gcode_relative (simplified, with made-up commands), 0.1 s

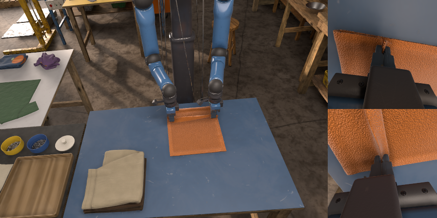R 433 -120 847, 0 0 -100, 100 0 0, 5. L 435 125 848, 0 0 -100, 100 0 0, 5. Base. Camera 1397 -118 1911, -70 -3 -71, 4 100 -8

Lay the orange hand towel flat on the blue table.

T1 G91 G1 X-0.1 Y0.0 Z0.0 A-0.1 B-0.3 C0.0 S15.6
T2 G91 G1 X-0.1 Y-0.1 Z-0.5 A0.0 B-0.2 C0.0 S16.0
